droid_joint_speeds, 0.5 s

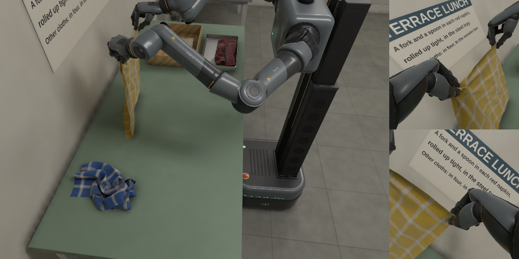R joints 86 44 -79 96 24 -64 88, 722 20 361, 53 5 -85, 84 7 53, 0, tips 16 38 124, 24 49 124, 6 48 125, -14 43 56. L joints 50 60 -21 87 86 -55 -6, 725 258 364, 29 -32 -90, -78 46 -42, 0, tips 16 -37 124, 24 -52 125, 6 -51 126, -14 -43 56. Torso joints 668. Base. Camera 390 1151 963, 5 -68 -73, -100 -8 1

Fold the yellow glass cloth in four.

[-0.16, 0.08, -0.12, 0.37, -0.26, -0.22, 0.24, 1.00, 0.000, 0.000, 0.000, 0.000, 0.000, 0.000, 0.000, 0.000, 0.000, 0.000, 0.000, 0.000, -0.45, 0.17, 0.12, 0.42, 0.02, 0.10, 0.08, 1.00, 0.000, 0.000, 0.000, 0.000, 0.000, 0.000, 0.000, 0.000, 0.000, 0.000, 0.000, 0.000, 0.005, 0.000, 0.000, 0.000]
